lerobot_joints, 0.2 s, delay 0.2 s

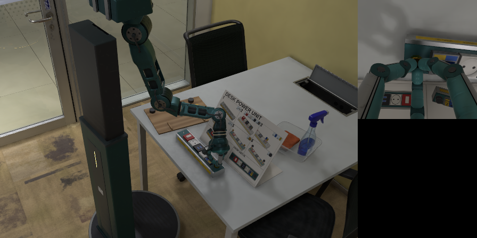R joints 46 11 74 -39 -76 -99, 289 -313 70, 0 1 -100, 51 86 1, 4, tips 0 -10 152, 9 5 153, -9 5 152. Torso joints 815. Base. Camera -669 -1160 1323, 51 60 -62, 78 -63 2
{"j1.pos": 46.1, "j2.pos": 10.7, "j3.pos": 73.9, "j4.pos": -39.2, "j5.pos": -76.3, "j6.pos": -99.0, "grip.pos": 3, "thumb_x.pos": 0.0, "thumb_y.pos": -10.1, "thumb_z.pos": 152.3, "index_x.pos": 9.1, "index_y.pos": 5.3, "index_z.pos": 152.5, "middle_x.pos": -9.2, "middle_y.pos": 5.3, "middle_z.pos": 152.3, "t1.pos": 815.2, "forward.pos": 0.0, "left.pos": 0.0, "turn_left.pos": 0.0}

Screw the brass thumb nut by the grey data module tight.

{"j1.pos": 52.4, "j2.pos": 2.9, "j3.pos": 83.6, "j4.pos": -17.8, "j5.pos": -50.1, "j6.pos": -151.4, "grip.pos": 3, "thumb_x.pos": 0.0, "thumb_y.pos": -10.6, "thumb_z.pos": 152.6, "index_x.pos": 10.4, "index_y.pos": 5.8, "index_z.pos": 152.6, "middle_x.pos": -9.7, "middle_y.pos": 5.9, "middle_z.pos": 153.0, "t1.pos": 815.1, "forward.pos": 0.0, "left.pos": 0.0, "turn_left.pos": 0.0}
